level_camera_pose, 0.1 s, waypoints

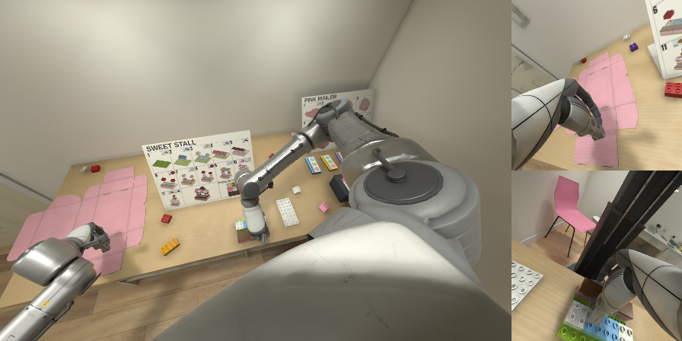R 25 697 231, 11 99 -2, 18 -4 -98, 22, tips 15 24 122, 17 77 123, 7 47 79, -11 44 69. L -515 633 171, 1 100 0, 64 -1 -76, 0, tips 18 -43 122, 21 -56 124, 7 -47 73, -11 -45 65. Base. Head -33 52. Camera 734, 0 79 61, 100 0 0
R506674308511599498518496402022t500500500i500500500m500500500r500500500 L371658293501600500564499424000t500500500i500500500m500500500r500500500 B500500500 E500500

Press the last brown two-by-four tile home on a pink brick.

R505672307500600500518500402022t500501500r500500501 L371658293501600500565499424000t500498499i500502499m500500499r500500499 B500500501 E501500
